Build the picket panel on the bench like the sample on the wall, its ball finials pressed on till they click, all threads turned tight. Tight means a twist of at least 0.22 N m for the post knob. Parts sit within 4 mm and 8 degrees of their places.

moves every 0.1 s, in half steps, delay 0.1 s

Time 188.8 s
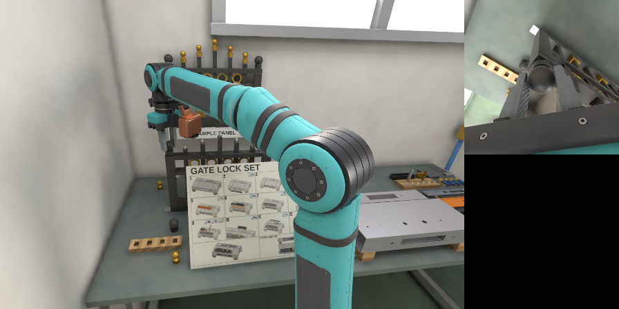C526 R447589436500600500556500583033

R501498498500410500500
R501498498500372500500
R503498499500360500500
R503498499500358500500
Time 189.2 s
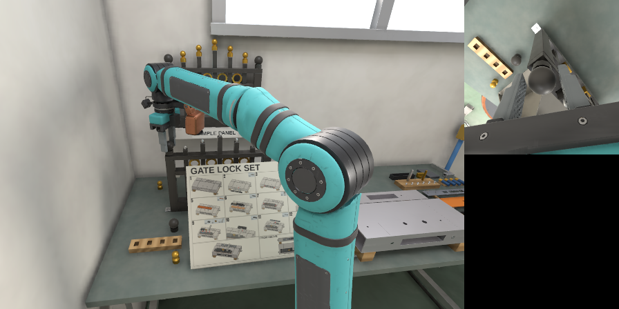C526 R447589436500600500522500598043

R503498499500356500500
R503496499499356502500
R501496498499356502500
R501496498500356500500
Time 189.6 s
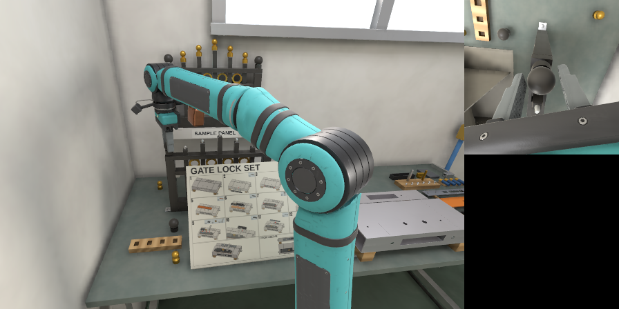C526 R447589436500600500445500583043

R501498498502356501500
R503498499502356501500
R504498497499356502500
R503498499500356500500
